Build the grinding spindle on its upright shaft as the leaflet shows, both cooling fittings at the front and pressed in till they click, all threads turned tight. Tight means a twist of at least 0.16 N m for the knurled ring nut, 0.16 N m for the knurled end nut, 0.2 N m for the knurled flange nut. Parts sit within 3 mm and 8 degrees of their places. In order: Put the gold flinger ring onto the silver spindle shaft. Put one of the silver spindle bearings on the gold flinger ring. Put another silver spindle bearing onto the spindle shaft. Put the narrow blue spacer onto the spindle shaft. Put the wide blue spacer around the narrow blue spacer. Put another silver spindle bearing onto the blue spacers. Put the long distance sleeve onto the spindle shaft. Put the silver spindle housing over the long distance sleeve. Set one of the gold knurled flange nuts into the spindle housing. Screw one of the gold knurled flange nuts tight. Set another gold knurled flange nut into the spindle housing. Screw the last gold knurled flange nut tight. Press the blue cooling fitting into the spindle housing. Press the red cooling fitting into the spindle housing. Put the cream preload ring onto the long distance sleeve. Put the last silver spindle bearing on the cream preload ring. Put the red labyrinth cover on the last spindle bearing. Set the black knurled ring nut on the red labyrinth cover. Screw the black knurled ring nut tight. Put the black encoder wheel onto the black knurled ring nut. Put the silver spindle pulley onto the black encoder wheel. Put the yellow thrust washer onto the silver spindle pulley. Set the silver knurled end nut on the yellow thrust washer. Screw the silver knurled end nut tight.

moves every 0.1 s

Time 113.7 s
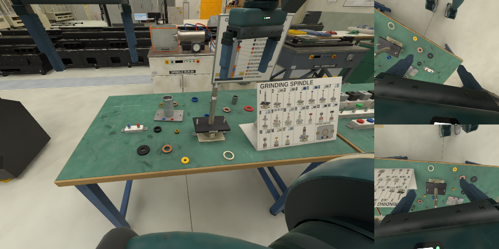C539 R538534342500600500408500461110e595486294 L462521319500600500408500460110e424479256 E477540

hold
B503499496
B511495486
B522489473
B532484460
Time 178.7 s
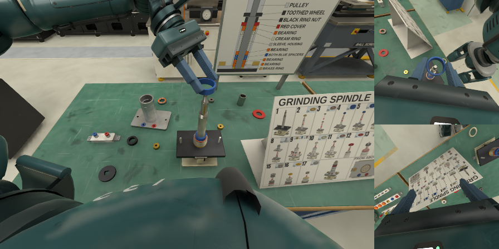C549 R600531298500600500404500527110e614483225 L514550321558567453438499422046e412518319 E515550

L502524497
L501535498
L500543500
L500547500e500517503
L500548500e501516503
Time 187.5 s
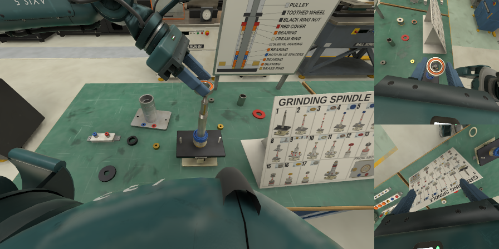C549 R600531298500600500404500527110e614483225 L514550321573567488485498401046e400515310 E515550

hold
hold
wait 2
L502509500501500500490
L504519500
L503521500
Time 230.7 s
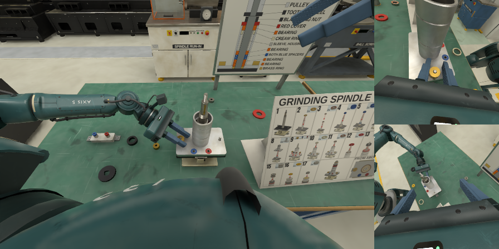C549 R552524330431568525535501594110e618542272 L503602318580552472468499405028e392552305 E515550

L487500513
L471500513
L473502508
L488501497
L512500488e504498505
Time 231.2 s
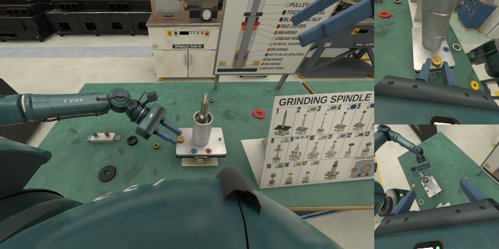C549 R552524330431568525535501594110e618542272 L495602320581552472468499405028e388551300 E515550

L529499487
L525500494
L511500504
L488500512
L471500513
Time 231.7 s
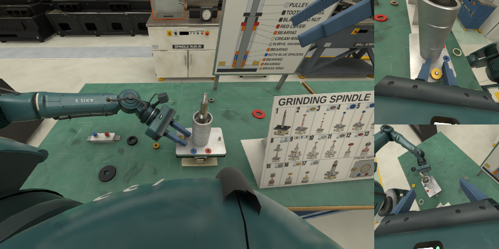C549 R552524330431568525535501594110e617542272 L501602320580552471467498406029e392552305 E515550

L472501508
L485500498
L502500492
L511500493
L511502496
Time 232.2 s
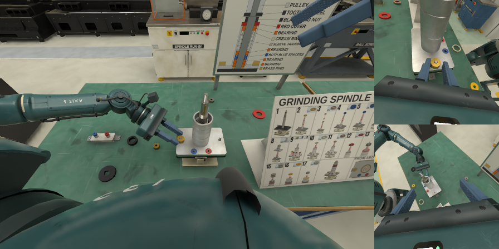C549 R552524330431568525535501594110e618542272 L497602320581552473468500405029e389551301 E515550

L506501500
L503500501
hold
L500501501
L500501501500500500472
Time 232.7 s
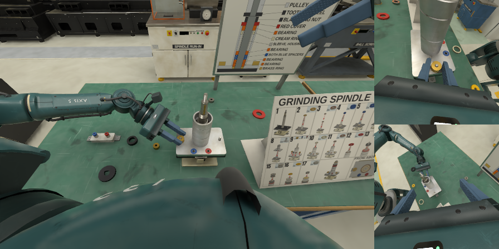C549 R552524330431568525535501594110e618542272 L498602320580552472468499405028e390552303 E515550

L500500500
hold
hold
hold
hold
L500500500500507500500
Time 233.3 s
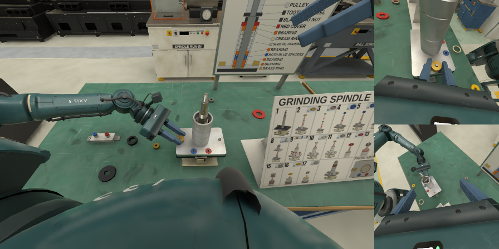C549 R552524330431568525535501594110e618542272 L498602320580552471466499406024e390552303 E515550

L500500500500514500500
L500499500500517500500
L500499499500518500500
L500500500500518500500
L500500500501516500500e518499516
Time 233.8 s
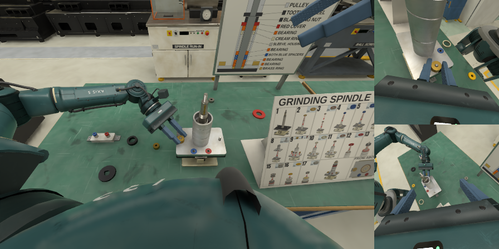C549 R552524330431568525535501594110e618542272 L498602319568552449441498420024e398555310 E515550

L499500500501510500500
hold
hold
L500500501500501500510
hold
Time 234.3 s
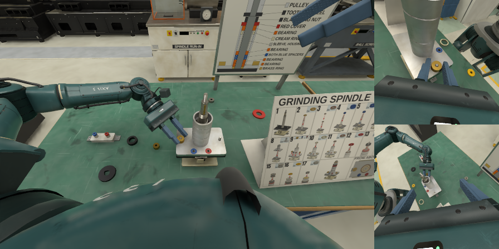C549 R552524330431568525535501594110e618542272 L498602320564553444434499425033e401554312 E515550

hold
hold
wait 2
L489489509
L479477518
L478466519
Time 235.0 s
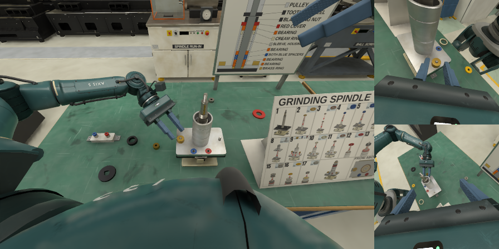C549 R552524330431568525535501594110e618542272 L493597324563553443434499425034e399552312 E515550

L482460516
L487466512
L490477508
L495488504
hold
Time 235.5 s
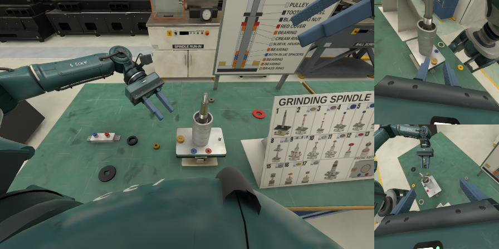C549 R552524330431568525535501594110e618542272 L487582330563553443434499425034e397546310 E515550

hold
hold
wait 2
B497502500
B488507500
B475513501
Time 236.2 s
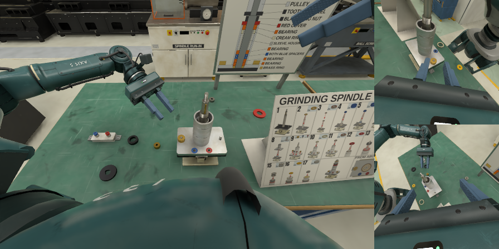C549 R552524330431568525535501594110e617542272 L486582329563553443434498425034e396546310 E515550

B463519501
B454524501
B450527501
B450527501
B453525501
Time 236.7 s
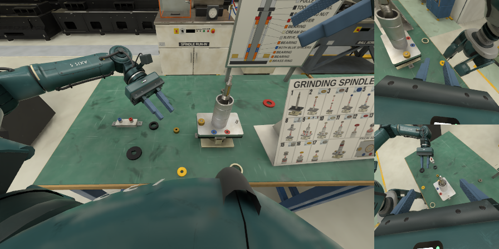C549 R552524330431568525535501594110e618542272 L487582330563553443434499425034e397546311 E515550

B459522501
B470517501
B482510501
hold
hold
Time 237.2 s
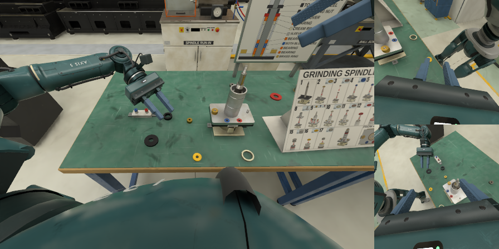C549 R552524330431568525535501594110e618542272 L487582330564552443434499425034e397546311 E515550

hold
hold
hold
hold
hold
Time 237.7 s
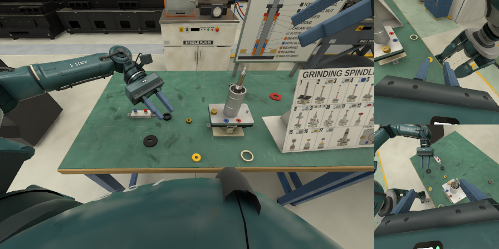C549 R552524330431568525535501594110e618542272 L487582330563553443434498425034e397546310 E515550

R485504504499506497460 L496485504
R469508509498513495460 L491470507
R461510511497516494460 L488461510
R460512511496516494460 L488457511
R462514512496517494460 L488455511
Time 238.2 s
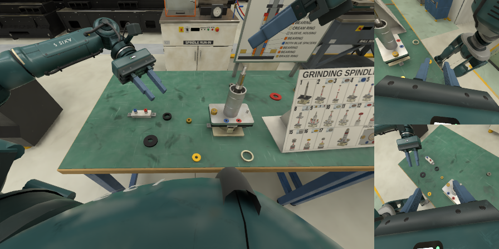C549 R535529335446575537557501582073e612537279 L482564334563553443434499425034e396542310 E515550

R464517512496517494466 L488456511
R466522512496517494500 L488458510e503484504
R468527513495517495500 L489461509
R472532513495517495500 L492470507
R475538514495517495500 L495480505
